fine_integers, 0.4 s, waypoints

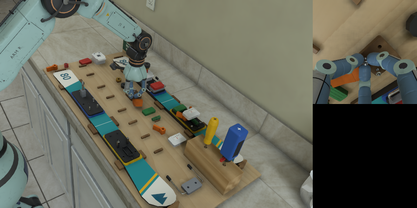R 530 21 38, 0 0 -100, 97 25 0, 7, tips 0 -11 147, 11 6 147, -10 6 147. Base. Camera -33 -741 750, 53 58 -62, 80 -59 13
53039,2133,3846,-19286,-24780,-15,720,0,-1079,14719,1095,589,14697,-1004,576,14722,0,0,0

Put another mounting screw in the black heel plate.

53039,2134,3841,-19286,-24779,-15,0,0,-503,14455,245,106,14178,-63,56,14198,-6,1,4
